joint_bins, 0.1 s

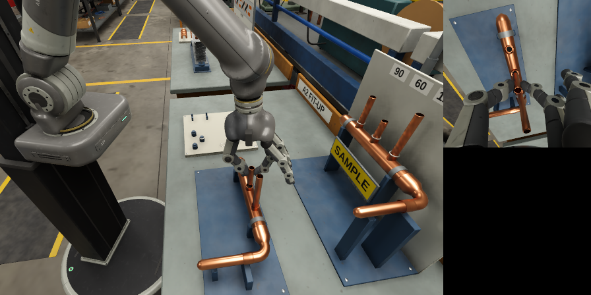R joints -7 23 -13 109 -11 50 -23, 594 -53 150, 11 -7 -99, 99 7 10, 8, tips 0 -17 175, 30 96 176, 0 15 177, -30 95 176. Torso joints 736. Camera 597 -474 587, -14 74 -66, 98 18 -1

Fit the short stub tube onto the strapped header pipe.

127 128 128 130 128 125 130 0 128 128 128 128 128 128 128 128 128 128 128 128 128
